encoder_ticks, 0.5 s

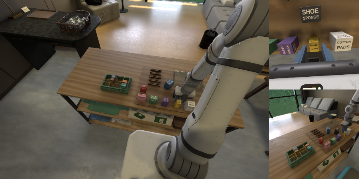R joints 10 28 134 0 18 -8, 427 -62 92, 0 0 -100, -2 -100 0, 41. Torso joints 549. Base. Camera -5 163 770, 56 11 -82, 19 -98 0
2158,2366,3572,2047,2252,1953,41,549,0,0,2048

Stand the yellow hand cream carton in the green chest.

2157,2388,3574,2047,2229,1953,41,549,0,0,2048
